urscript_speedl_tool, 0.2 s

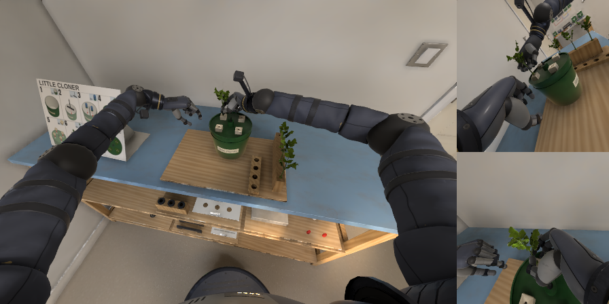R -28 370 571, -75 64 15, 19 0 98, 0, tips 17 37 106, 20 52 108, 6 44 68, -10 41 60, -22 41 54. L -145 415 557, 44 89 11, -87 45 -22, 22, tips 15 -21 124, 15 -73 125, 6 -43 74, -10 -40 66, -21 -39 59. Camera 564, 0 74 67, 100 0 0

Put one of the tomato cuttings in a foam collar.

speedl(in_tool([-0.027, 0.000, 0.023, 0.00, 0.00, 0.00]), a=5) # right
rq_move(255) # right
set_thumb([0.000, 0.000, 0.000]) # right
set_index([0.000, 0.000, 0.000]) # right
set_middle([0.000, 0.000, 0.000]) # right
set_ring([0.000, 0.000, 0.000]) # right
set_little([0.000, 0.000, 0.000]) # right
speedl(in_tool([0.000, 0.000, 0.000, 0.00, 0.00, 0.00]), a=5) # left
rq_move(198) # left
set_thumb([0.000, 0.000, 0.000]) # left
set_index([0.000, 0.000, 0.000]) # left
set_middle([0.000, 0.000, 0.000]) # left
set_ring([0.000, 0.000, 0.000]) # left
set_little([0.000, 0.000, 0.000]) # left
